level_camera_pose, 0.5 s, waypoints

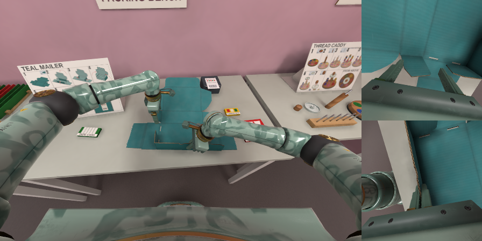R 40 530 245, -41 91 2, 2 -1 100, 3. L -122 496 414, 0 100 0, -2 0 -100, 90. Base. Head 0 53. Camera 1375, 0 80 60, 100 0 0
R510632311459591502502499600003 L469624354500600500498500400090 B500500500 E500500

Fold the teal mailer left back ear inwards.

R510632311460591502503499600000 L469622336500600500498500400073
